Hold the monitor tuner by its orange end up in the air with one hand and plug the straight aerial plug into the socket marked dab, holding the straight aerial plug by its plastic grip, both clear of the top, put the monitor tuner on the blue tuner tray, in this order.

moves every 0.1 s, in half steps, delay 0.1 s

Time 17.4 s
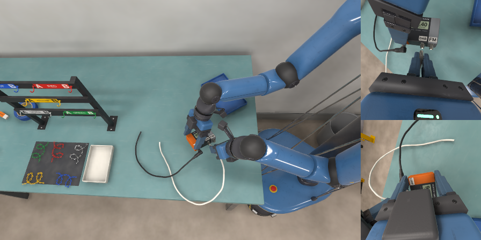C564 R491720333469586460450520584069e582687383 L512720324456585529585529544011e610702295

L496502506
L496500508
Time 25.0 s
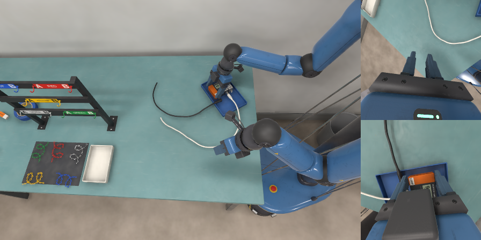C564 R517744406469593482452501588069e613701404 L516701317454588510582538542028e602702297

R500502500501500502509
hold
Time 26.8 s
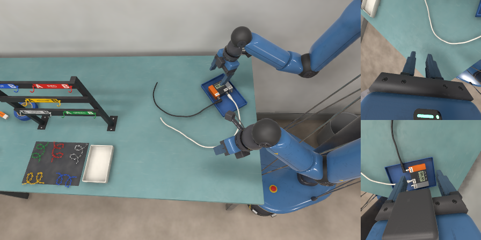C564 R521719409468595496454488588078e611700403 L516701317454588510583538542028e602702297

hold
hold
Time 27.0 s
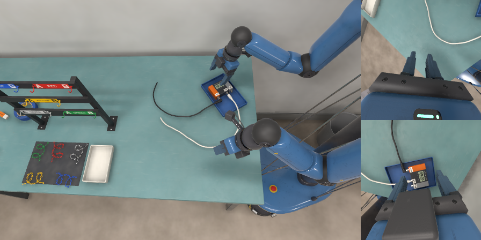C564 R521720409468595496454488588078e611700403 L516701317454588510583538542028e602702297

hold
hold
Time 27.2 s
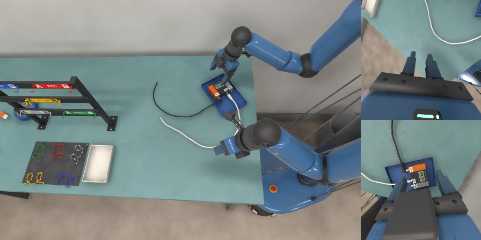C564 R521719409468595496454488588078e610700403 L516701317454588510582538542028e602702297

hold
hold
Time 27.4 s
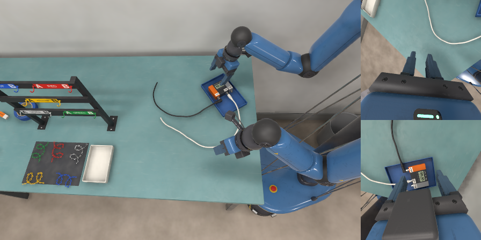C564 R521720409468595496454488588078e610700403 L516701317454588510583538542028e602702297

hold
hold
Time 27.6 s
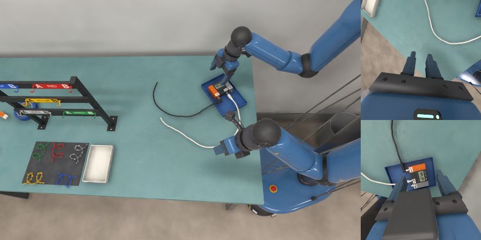C564 R521720409468595496454488588078e610700403 L516701317454588510583538542028e602702297

done
